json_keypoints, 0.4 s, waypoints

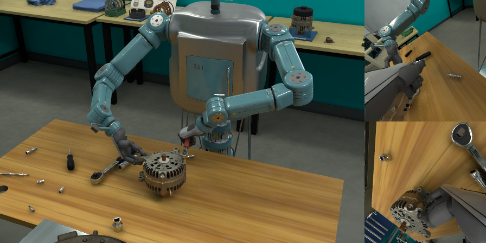R 563 -92 130, 13 99 1, 0 1 -100, 7, tips 18 38 122, 22 67 126, 4 53 121. L 433 41 103, -15 4 -99, -15 99 7, 0, tips 54 -100 78, 23 -43 57, 5 -40 54. Base. Camera 1671 512 958, -81 -33 -48, -38 93 -1
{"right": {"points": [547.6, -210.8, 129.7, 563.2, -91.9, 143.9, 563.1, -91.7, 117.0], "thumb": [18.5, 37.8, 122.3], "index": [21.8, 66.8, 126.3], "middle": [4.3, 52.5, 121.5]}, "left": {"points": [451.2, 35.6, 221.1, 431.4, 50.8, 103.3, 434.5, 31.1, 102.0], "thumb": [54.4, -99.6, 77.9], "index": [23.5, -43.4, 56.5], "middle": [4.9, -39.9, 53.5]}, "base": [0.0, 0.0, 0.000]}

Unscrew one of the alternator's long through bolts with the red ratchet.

{"right": {"points": [546.6, -210.6, 125.5, 562.1, -91.6, 136.4, 561.9, -91.5, 116.0], "thumb": [22.0, 66.7, 106.7], "index": [20.4, 47.4, 120.1], "middle": [4.3, 52.7, 121.6]}, "left": {"points": [468.7, 112.8, 220.2, 462.4, 137.9, 102.6, 450.8, 121.7, 101.5], "thumb": [54.3, -99.6, 78.0], "index": [23.5, -47.8, 54.9], "middle": [4.7, -45.7, 52.3]}, "base": [0.0, -0.1, 0.000]}
